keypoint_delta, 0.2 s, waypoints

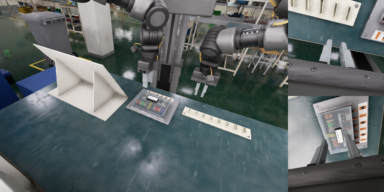R 29 349 539, 0 100 0, 47 0 88, 41. L 288 413 549, 0 100 0, -88 0 47, 20. Base. Camera 502, 2 62 78, 100 -3 0

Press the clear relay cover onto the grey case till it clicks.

R448478514501501497505500505 L499500500500499500500499500 B500500500
